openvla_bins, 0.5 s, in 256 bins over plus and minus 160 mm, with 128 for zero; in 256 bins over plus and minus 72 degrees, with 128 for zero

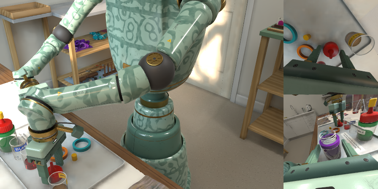R -337 56 977, 57 58 -57, -81 29 -51, 69. L -242 206 768, 0 87 50, -25 48 -84, 61. Base. Camera 588, 0 -87 -50

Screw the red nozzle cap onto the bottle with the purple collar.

132 133 125 128 129 128 153 128 133 131 128 128 128 140 128 128 128
